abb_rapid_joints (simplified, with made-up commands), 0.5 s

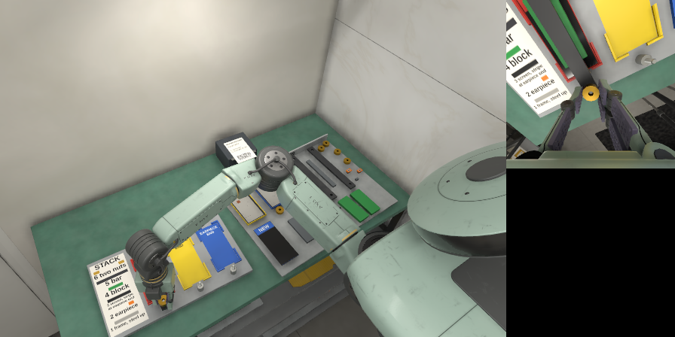R joints -6 106 -91 99 -74 86 134, 515 428 66, -1 1 -100, -51 -86 0, 26. Torso joints 588. Base. Camera 62 479 1021, 56 -39 -73, -53 -84 4
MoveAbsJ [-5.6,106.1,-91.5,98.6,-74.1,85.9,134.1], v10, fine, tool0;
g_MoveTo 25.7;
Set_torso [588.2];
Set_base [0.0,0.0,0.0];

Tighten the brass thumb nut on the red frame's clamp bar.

MoveAbsJ [-5.5,106.4,-91.7,98.7,-74.0,85.6,141.6], v10, fine, tool0;
g_MoveTo 34.2;
Set_base [0.0,-0.1,0.0];
